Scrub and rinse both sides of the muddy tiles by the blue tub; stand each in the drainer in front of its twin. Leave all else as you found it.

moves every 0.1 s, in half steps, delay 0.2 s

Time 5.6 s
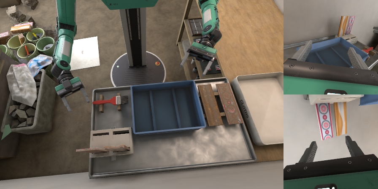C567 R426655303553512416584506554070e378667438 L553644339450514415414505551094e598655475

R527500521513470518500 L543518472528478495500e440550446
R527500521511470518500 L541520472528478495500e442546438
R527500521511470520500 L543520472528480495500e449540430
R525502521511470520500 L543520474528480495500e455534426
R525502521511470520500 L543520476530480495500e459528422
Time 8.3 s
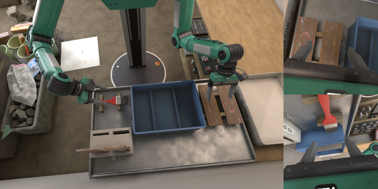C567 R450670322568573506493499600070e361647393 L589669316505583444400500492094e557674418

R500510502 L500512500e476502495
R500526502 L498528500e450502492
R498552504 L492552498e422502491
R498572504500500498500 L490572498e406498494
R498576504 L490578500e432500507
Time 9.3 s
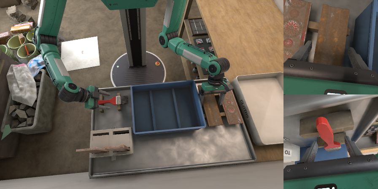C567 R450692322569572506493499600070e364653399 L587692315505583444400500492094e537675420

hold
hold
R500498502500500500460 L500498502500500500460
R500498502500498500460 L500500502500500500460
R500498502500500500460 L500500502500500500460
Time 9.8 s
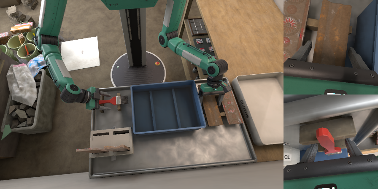C567 R450695322569573506493499600070e365654399 L586694315505583444400500492093e537675421

R502498502500500500460 L502500502500500500490
R502498502500500500470 L502500502500500502490
L502500502500500502490
hold
hold
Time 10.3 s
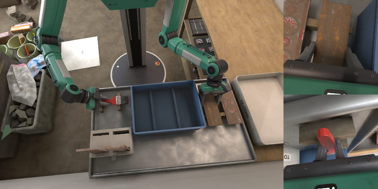C567 R450695323569572506492499600019e365654399 L586694315504583444400500492075e537675421

R498482500 L500488500
R496462500 L500472500
R492434500 L500444500
R490412500498498502500 L500422502e511494476
R490400500492492504500 L494410500498506498500e519494469
R496406500484486507500 L484416499500512500500e519494467
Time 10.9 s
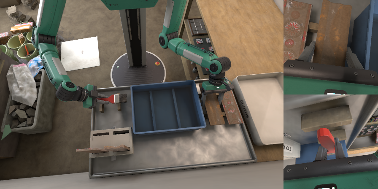C567 R449688322569573506492499600019e363652398 L586689315504583444400500492075e537675419

R500428498478480511500 L470434497500522500500
R506452498477476515500 L458460496500532500500
R510466500477476515500 L454480496498536502500
R510474498474476513500 L452490496498538502500
R510480498474476513500 L452496498500538500500
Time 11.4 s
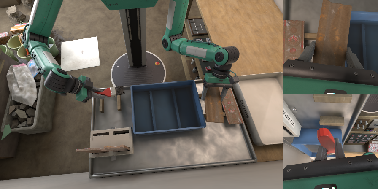C567 R448667321561579504478512597019e359644391 L580670314496583444400500508075e542673412

R510482500475476515500 L452498498500538500500
R512482498475476515500 L452498498500536502500
R512484498474476513500 L454498498500536502500e518500493
R512482498474476513500 L452498498500538500500
R510482498475476515500 L454498498498536500500
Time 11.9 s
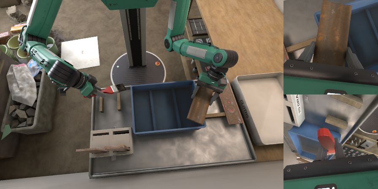C567 R451661320548588496452531582019e360640384 L565670313474583450411499545075e545673411

R510482498475476515500 L454496498498536502500
R512482498474476513500 L452496500500536502500
R512482498474476513500 L452498500500536500500
R512482496475476515500 L456498500500536500500e532494487
R512480498475476515500 L456496500500536500500e550492488
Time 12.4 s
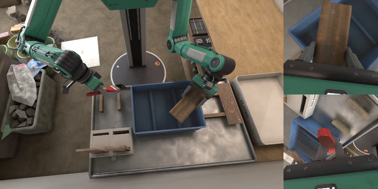C567 R454657319538591484430540559019e361637379 L552670312458583462432499573075e548672408

R514480497476478513500 L456496500500536502500e554490488
R514480497474476513500 L454498500500536502500e559488486
R512482498475476515500 L456496500498536502500e563484481
R512480498475476515500 L456496502498536502500e555480476
R512478496475476515500 L456498502500536502500e545478472
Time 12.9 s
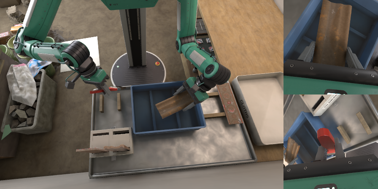C567 R457652317531590469414540531019e362634374 L539670312448583479461499592075e560670405

R512480496474476513500 L454504500500534500500e537478471
R514480495474476513500 L452512500500530500500e529480473
R514480497475476515500 L462518499500518502500e527484485
R514480497475476515500 L476520501e526490495
R514480497476478513500 L490512502e516496499
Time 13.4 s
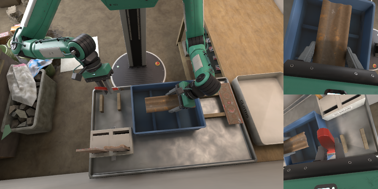C567 R460647315527585455405531502019e363631370 L526673311443582497492498600075e572665398

R514478497474478513500
R514478497475476515500
R512480498475476515500
R514478497476476513500
R514480497478478513500
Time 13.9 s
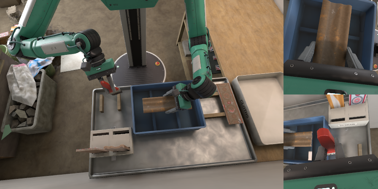C567 R464642314527576441404514474019e363628367 L524675311443582497492498600075e576664398

R510484500482484509500
R506490502488490506500
hold
hold
hold
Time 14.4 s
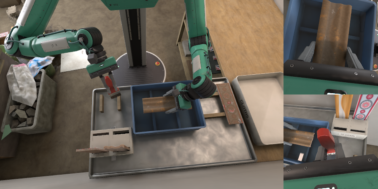C567 R467638313530569434409500459019e363626366 L524675311443582497492498600075e575664398

L500512502
L500532502500500498500
L500554502
L500566502498500498500
L502564504498500498500
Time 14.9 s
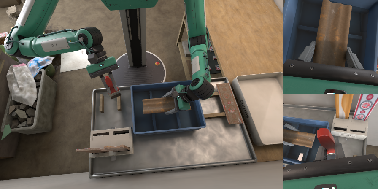C567 R467638313530569434409500459019e363625366 L524680311443582497492498600075e575664399

L502550504
L500538502
L500528502
L502518502
L502510502
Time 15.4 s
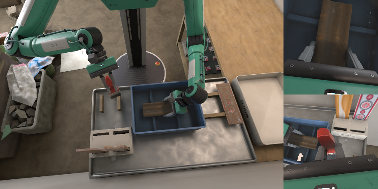C567 R467638313530569434409500459019e363625366 L524695312444583496492499600075e574667403

hold
hold
hold
L500496502500500500500
hold
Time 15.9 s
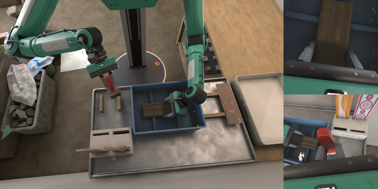C567 R467638313530569434409500459019e363625366 L524697312444583496492500600075e574667404

hold
hold
L500498502500500500525
hold
hold
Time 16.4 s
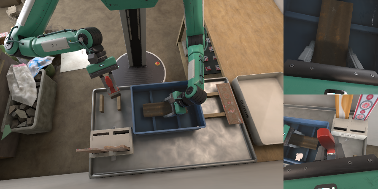C567 R467638313530569434409500459019e363626366 L524697312444583496492500600075e574667404

hold
L502496502
L508486502500500498500
L516468503
L528444505
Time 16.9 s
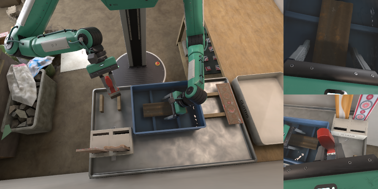C567 R467638313530569434409500459019e363625366 L525697312444583496492499600100e574667404

R506498502 L540424506
R520498501498500500500 L550416506
R542498502 L560422506e549472484
R572498501498500500500 L572432507e574462491
R596498502498500498500 L582446509e592450498
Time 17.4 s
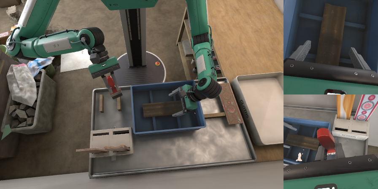C567 R470638313530569434409500459019e365626365 L535679312445583496492500600100e580664402

R606498504498500498500 L590458510e584454507
R610498504496500498500 L597466512e575456513
R608498504 L597470512e573452515
R604508504498500498500 L594472510e563454514
R594530502498498498500 L588474511e547464512
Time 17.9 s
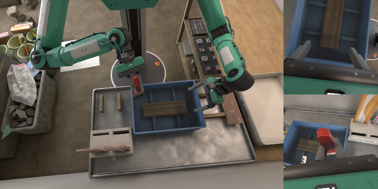C567 R497639313531567432409500459019e389632353 L559667314444583496492500600100e602653403

R570556503 L574478509e544462510
R536582503498500498500 L552484506e540462508
R508592504 L528490505e522476503
R496582502 L510494504500500500500e508492498
R494556502
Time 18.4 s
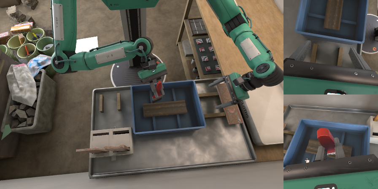C567 R516653313531566431409500459019e409638352 L580662316444583496492499600100e616641407

R496532502
R498516502
hold
hold
hold
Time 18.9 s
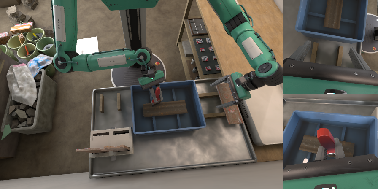C567 R516665313531566431409500459019e407644357 L580662316444583496492499600100e618640408

hold
hold
R496498500 L496496502
hold
R496498502 L496496500
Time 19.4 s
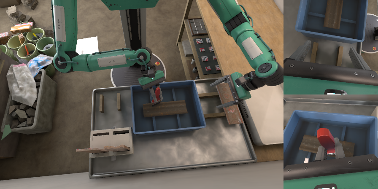C567 R516665313531566431409501459019e407644357 L580662316444583496492499600100e618640408

hold
hold
hold
R498498500502498500500
R498502498502498502500
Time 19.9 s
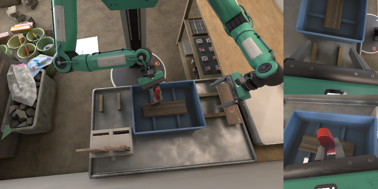C567 R516665313531566431409501459019e407644357 L580662316444583496492499600100e617640407

R498504496
R498504500
R498502502
R498504502
R498498502
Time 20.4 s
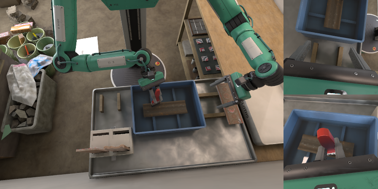C567 R516666312531566432409500458019e407644357 L580662316444583496492499600100e617640407

hold
hold
hold
hold
hold
